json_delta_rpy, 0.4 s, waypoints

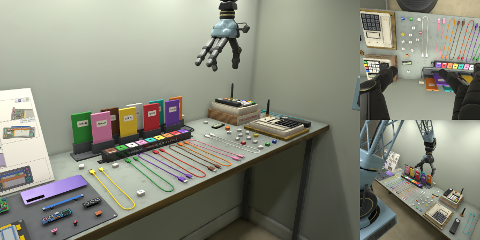R 695 77 1135, 0 0 -100, 0 100 0, 103, tips 0 -69 176, 30 125 157, 0 58 178, -30 125 157. Base. Camera -21 933 1231, 73 -62 -29, -65 -76 0

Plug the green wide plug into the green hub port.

{"arm": {"position": {"x": 0.1, "y": 0.1, "z": -0.2}, "grip": 0.48, "thumb": {"thumb_x": 0.0, "thumb_y": 14.0, "thumb_z": -0.3}, "index": {"index_x": 0.0, "index_y": -0.2, "index_z": 0.4}, "middle": {"middle_x": 0.0, "middle_y": -17.9, "middle_z": -10.4}, "ring": {"ring_x": 0.0, "ring_y": -0.2, "ring_z": 0.4}}}
